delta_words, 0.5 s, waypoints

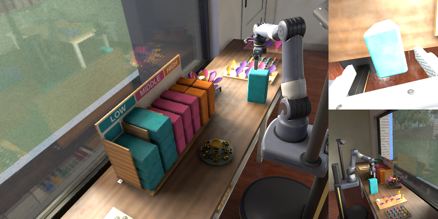R 474 804 1433, -2 100 0, 45 1 89, 105. Base. Camera 1094, -9 60 80, 99 16 0

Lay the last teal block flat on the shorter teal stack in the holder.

R right 6 up 1 away 5 tipnear 1 cw 1 tipright 1 B500500500
